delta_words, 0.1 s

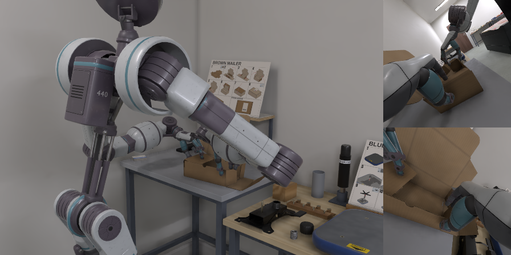R 159 559 1746, 10 99 10, 70 -14 70, 56, tips 22 24 155, 29 98 156, 6 102 154. L 25 563 1933, 38 86 -33, -66 51 56, 29, tips 21 -24 153, 22 -92 155, 9 -54 93. Base. Camera 637, 0 21 98, 100 0 0

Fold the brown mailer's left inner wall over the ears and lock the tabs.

R down 1 tipaway 0 close 42t501517496i500482497m500471499 L down 10 tipaway 0 close 1t500500500i500502500m500500500 B500500500
